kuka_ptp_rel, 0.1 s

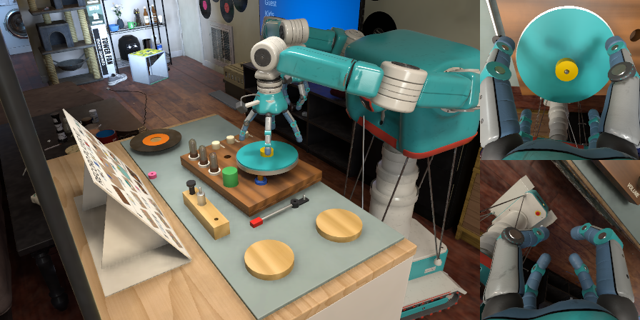R joints 109 31 -66 90 -75 99 -16, 422 -6 136, 0 0 -100, 19 -98 0, 40, tips 0 -27 123, 27 0 123, 0 27 123, -27 0 123. L joints 106 46 -74 68 -78 100 20, 572 188 138, 1 0 -100, 90 -44 1, 126, tips 0 73 123, 72 0 123, 0 -73 123, -72 0 123. Torso joints 273. Base. Camera 890 1031 584, -23 -84 -49, -95 30 -6

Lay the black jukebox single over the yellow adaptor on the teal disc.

R: PTP_REL {A1 -0.07, A2 0.15, A3 0.03, A4 0.14, A5 0.01, A6 -0.03, A7 -0.02}
L: PTP_REL {A1 0.06, A2 -0.14, A3 -0.03, A4 -0.11, A5 -0.02, A6 0.04, A7 0.03}
SET_base({forward 15.9, left 1.7, turn_left -2.49})
